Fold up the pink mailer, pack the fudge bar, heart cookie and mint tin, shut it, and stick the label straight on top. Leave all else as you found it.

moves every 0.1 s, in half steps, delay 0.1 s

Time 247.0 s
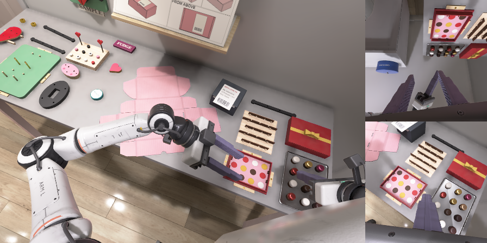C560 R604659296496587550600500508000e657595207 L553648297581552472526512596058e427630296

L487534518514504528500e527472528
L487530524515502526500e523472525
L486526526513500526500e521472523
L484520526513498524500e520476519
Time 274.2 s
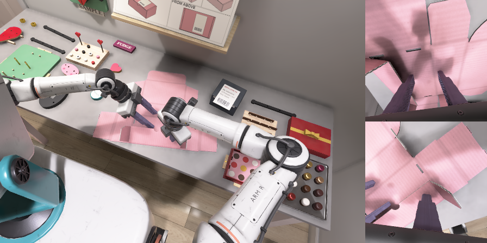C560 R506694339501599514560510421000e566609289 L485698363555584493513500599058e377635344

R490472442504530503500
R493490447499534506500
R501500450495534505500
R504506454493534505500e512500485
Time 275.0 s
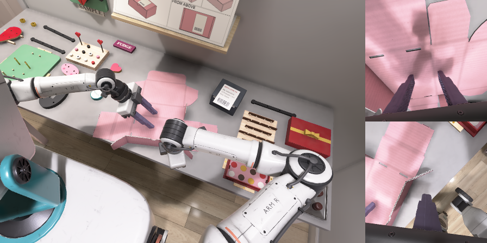C560 R507689317502599511518510402000e574608281 L485698363554584493513500599058e377635344

R534514474490528503540
R547514478488528502533
R555514481490528503500
R536510489494518501500
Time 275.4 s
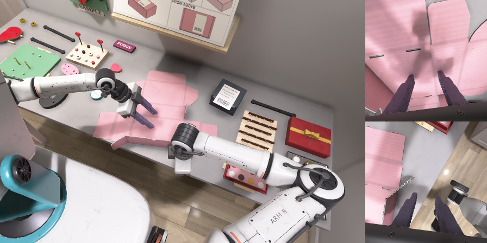C560 R515692310501600503495503400045e578610273 L485698363554584493513500599058e377635344

R512504498
hold
hold
hold
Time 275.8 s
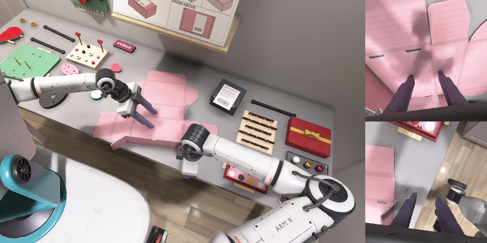C560 R519693309500600500487500401045e580610268 L485698363554584493513500599058e377635344

hold
hold
R500500502
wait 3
R507502525
R514502548498498500500
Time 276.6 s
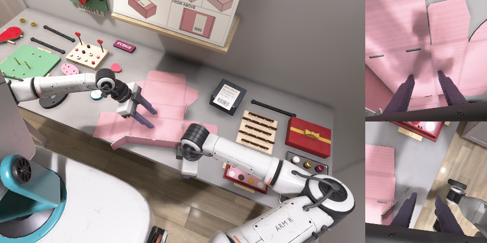C560 R519693309500600500487500401045e580610269 L485698363554584493513500599058e377635344

R518500559
R518500559500498500500
R514502560
R506502559502498500500
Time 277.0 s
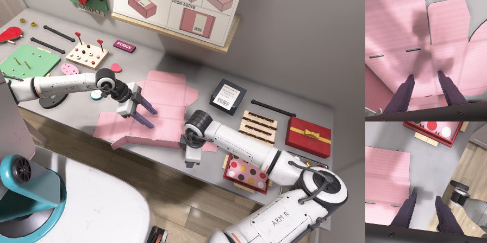C560 R522693320501600499489499401045e578610273 L485698363554584493513500599058e377635344

R491502555
R475500549
R458500543e468498546
R448502529
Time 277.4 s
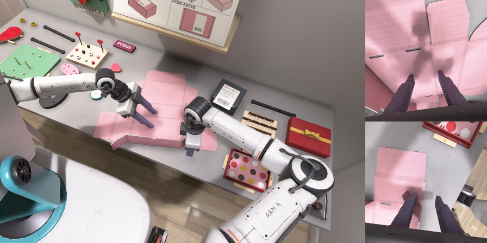C560 R521693331500600499489499401045e573610281 L485698363554584493513499599057e377635344

R442504508
R443504490500498500460
R457502490500498500460
R472502500500500500460
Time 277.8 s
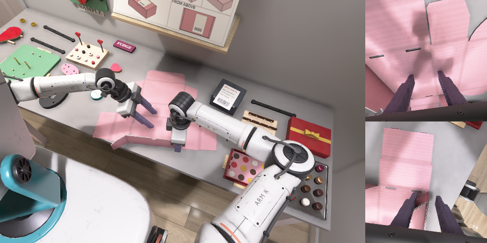C560 R509693333501600500490500401045e567611289 L485698363554584493513500599058e377635345

R486502502500500502463
hold
hold
R498500500498500502516
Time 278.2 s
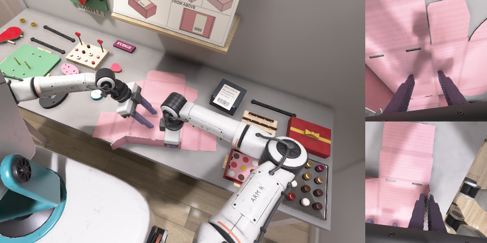C560 R506693333501600500489501401008e565611290 L485698363554584493514500599058e377635345

hold
hold
hold
R501496504
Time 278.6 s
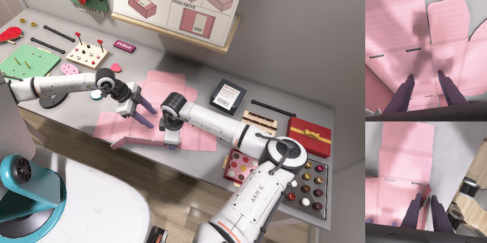C560 R505693333500600500489500401024e565611291 L485698363554584493514500599058e377635345

R504462519
R506430533500500500534 L495526495
R504436533500500502500 L497508496
R501462524499500506500 L497486494
